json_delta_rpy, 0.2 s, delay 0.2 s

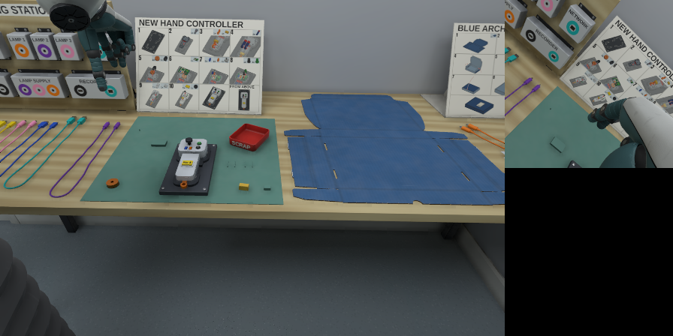R 395 -273 253, 5 -1 -100, 100 -4 5, 96, tips 15 -12 123, 23 106 124, 6 106 125, -10 40 66, -21 39 60. Base. Camera -224 -463 458, 79 -12 -60, -14 -99 1

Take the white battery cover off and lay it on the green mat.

{"arm": {"position": {"x": 9.9, "y": -22.4, "z": 6.2}, "rotation": {"roll": -0.4, "pitch": -2.3, "yaw": -3.1}}}
